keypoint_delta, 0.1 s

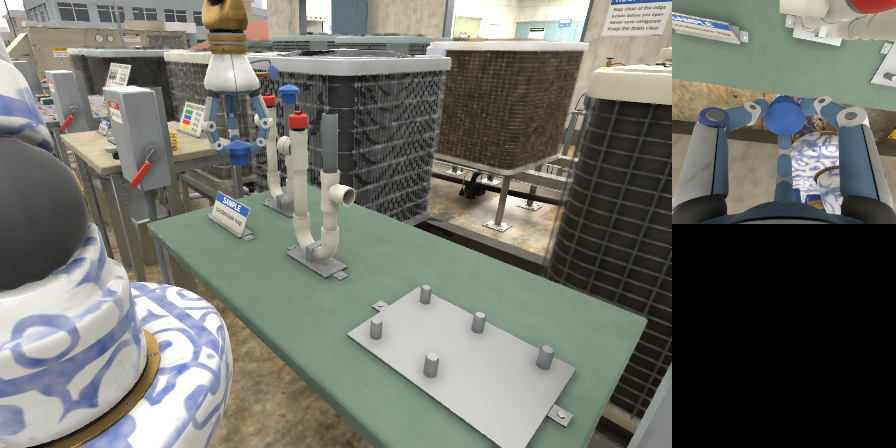R -173 160 663, 0 100 -1, 37 0 -93, 41, tips 0 -28 146, 25 14 146, -25 15 147. Base. Camera 413, 0 43 90, 100 -1 0

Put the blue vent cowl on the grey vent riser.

R533458498504500486494499513t500522491i475485487m527483485 B500500500
